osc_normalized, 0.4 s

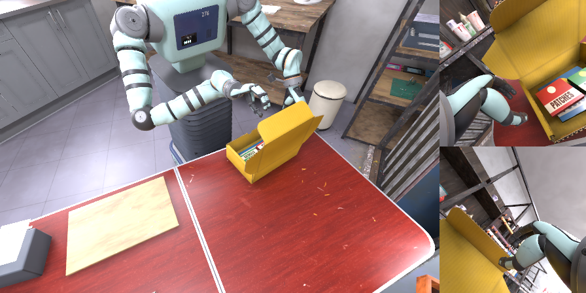R 558 -43 255, 90 0 -45, 45 0 90, 34, tips 13 16 105, 17 63 105, 4 63 105. L 532 133 115, -2 -26 -97, -99 -11 4, 41, tips 13 -13 104, 18 -67 105, 3 -66 106. Base. Camera 893 -396 636, -57 34 -75, 55 83 -5

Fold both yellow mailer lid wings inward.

[-0.108, -0.237, -0.074, 0.305, 0.140, 0.052, 0.15, 0.000, 0.000, 0.000, 0.000, 0.000, 0.000, 0.000, 0.000, 0.000, 0.018, 0.090, 0.041, -0.209, -0.074, 0.089, 0.26, -0.001, -0.039, 0.000, 0.000, 0.034, 0.000, 0.000, 0.045, 0.005, 0.000, 0.000, 0.000]
